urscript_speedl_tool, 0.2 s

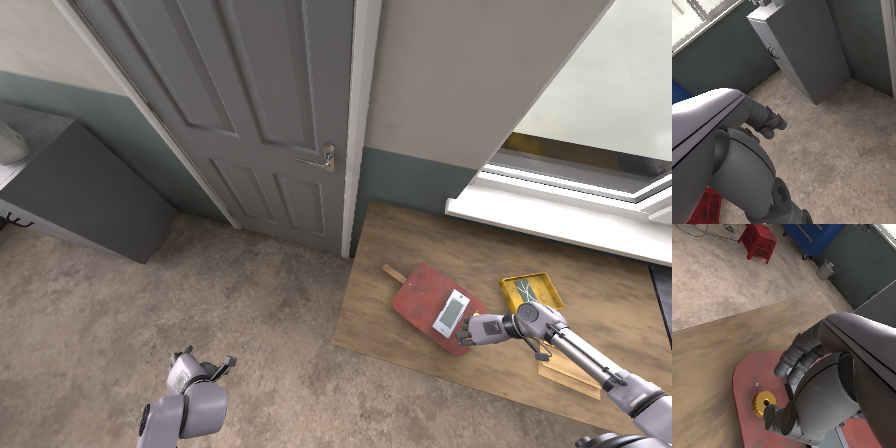R 424 879 47, -1 100 1, -99 0 -14, 31, tips 16 26 123, 23 71 125, 5 73 124, -11 40 66, -27 38 59. L -348 774 -18, -5 99 12, 92 9 -39, 96, tips 15 12 123, 26 -105 124, 5 -106 125, -16 -106 122, -40 -102 103. Base. Head -15 63. Camera 953, 0 89 46, 100 0 0

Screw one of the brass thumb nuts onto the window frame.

speedl(in_tool([-0.001, 0.002, -0.001, 0.01, 0.02, -1.66]), a=5) # right
rq_move(159) # right
set_thumb([-0.002, -0.033, 0.009]) # right
set_index([0.001, 0.014, 0.004]) # right
set_middle([0.000, 0.008, 0.005]) # right
set_ring([0.000, 0.000, 0.000]) # right
set_little([-0.001, -0.006, 0.000]) # right
speedl(in_tool([0.000, 0.000, 0.000, 0.00, 0.00, 0.00]), a=5) # left
rq_move(0) # left
set_thumb([0.000, 0.000, 0.000]) # left
set_index([0.000, 0.000, 0.000]) # left
set_middle([0.000, 0.000, 0.000]) # left
set_ring([0.000, 0.000, 0.000]) # left
set_little([0.000, 0.000, 0.000]) # left
set_base([0.000, 0.000, 0.00])
set_head([0.00, 0.00])
